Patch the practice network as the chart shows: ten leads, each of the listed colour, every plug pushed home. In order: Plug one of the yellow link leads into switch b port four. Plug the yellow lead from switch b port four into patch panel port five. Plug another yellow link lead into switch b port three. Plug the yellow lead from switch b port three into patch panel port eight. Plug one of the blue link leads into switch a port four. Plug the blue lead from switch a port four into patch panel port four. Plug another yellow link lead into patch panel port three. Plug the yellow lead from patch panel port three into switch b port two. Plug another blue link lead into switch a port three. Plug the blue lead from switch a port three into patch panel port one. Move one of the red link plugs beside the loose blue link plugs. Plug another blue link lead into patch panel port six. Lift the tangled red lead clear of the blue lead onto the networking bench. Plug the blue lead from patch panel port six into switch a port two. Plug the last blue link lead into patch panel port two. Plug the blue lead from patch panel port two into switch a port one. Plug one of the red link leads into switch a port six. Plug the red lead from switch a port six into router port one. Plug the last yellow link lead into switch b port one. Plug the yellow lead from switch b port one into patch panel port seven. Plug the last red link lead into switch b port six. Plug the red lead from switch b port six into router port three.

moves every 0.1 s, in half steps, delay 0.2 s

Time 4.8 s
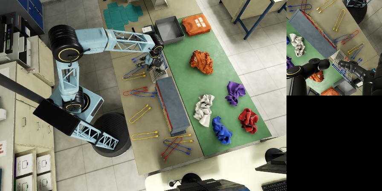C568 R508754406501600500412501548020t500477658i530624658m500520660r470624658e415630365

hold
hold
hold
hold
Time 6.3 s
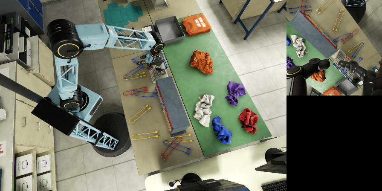C568 R509753407501600501415500553020t500477658i530625657m500520660r470625657e418626366

R509528505502514499500
R509532505502516499500
R511534504501518497500
R508536503501520497500
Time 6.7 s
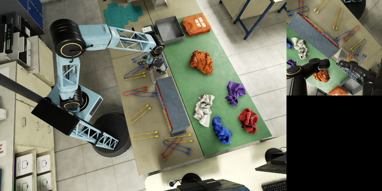C568 R510758407502600501420501560020t500477658i530625657m500520660r470625657e420627367

R509538505501520497500
R511542504503522496500
R513544505503524496500
R511548504503524496500
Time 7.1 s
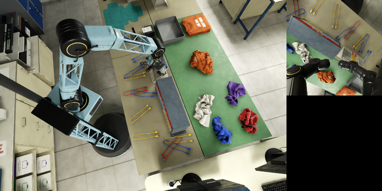C568 R512766408504600501430501572020t500477658i530625657m500520660r470625657e425630370

R509550505503526496500e527516511
R509554505503528496500e529518511
R508556503503530496500e528520513
R508558503502530495500e528520518
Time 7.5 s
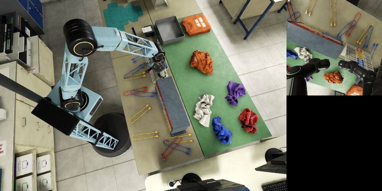C568 R515776410506600503445501583020t500477658i530625657m500520660r470625657e431633373

R508558503502530495500
R508560503505532496500
R507562501505534496500
R504564500505534496500e530526521
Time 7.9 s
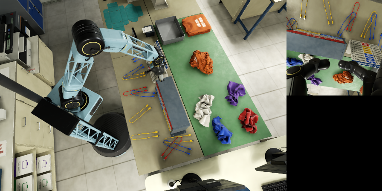C568 R517787410509600502462501592020t500477658i530625657m500520660r470625657e436637376

R502566499504536494500e529528519
R502568499504536494500e530530521
R501568497504536494500e530532526
R499568498506538495500e529532528
